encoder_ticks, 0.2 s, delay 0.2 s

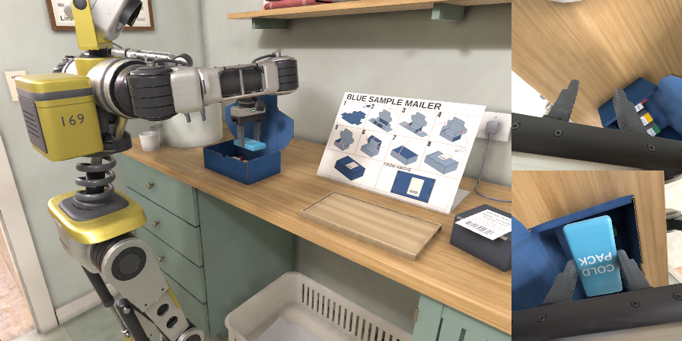R joints 93 16 -97 82 -86 84 -19, 474 -32 981, -1 0 -100, -100 8 1, 55. L joints 107 56 -109 107 -90 77 -91, 463 254 1021, 17 0 -99, 62 -78 11, 50. Torso joints 456. Base. Camera -281 -837 1304, 65 67 -36, 71 -70 -2
3102,2229,939,2985,1068,3004,1827,55,3269,2685,812,3269,1029,2923,1017,50,456,0,0,2048

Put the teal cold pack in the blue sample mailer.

3088,2114,946,2867,1065,3003,1777,45,3269,2685,812,3268,1029,2922,1016,50,456,0,0,2048
